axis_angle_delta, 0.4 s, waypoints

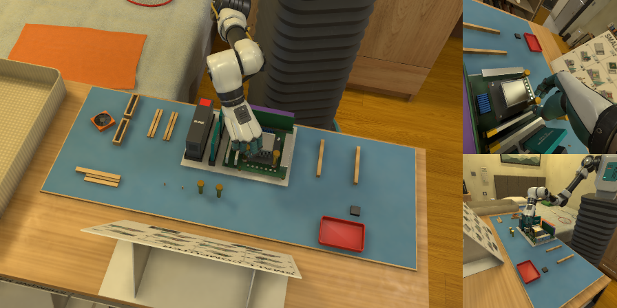R 527 -316 98, 0 1 -100, 92 38 0, 22, tips 15 29 125, 23 66 126, 7 65 125, -10 40 66, -22 39 59. Base. Camera 1211 -505 1113, -54 12 -83, 15 99 5

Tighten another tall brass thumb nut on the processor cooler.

position: 0.1 0.0 0.0; rotation: 0.05 0.06 -1.00 1.0; gripper: 1.1; thumb: 0.0 0.6 0.0; index: 0.0 -0.5 0.0; middle: 0.0 -0.5 0.0; ring: 0.0 0.0 0.0; little: 0.0 0.0 -0.1
base: 0.0 0.0 0.0
